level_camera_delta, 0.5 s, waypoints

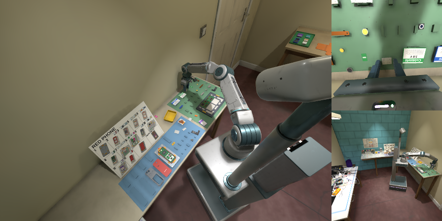R 109 961 997, 0 100 -1, -62 -1 -78, 37. Base. Camera 985, -7 79 62, 100 8 0

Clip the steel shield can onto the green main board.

R499515501500500500500 B500500500
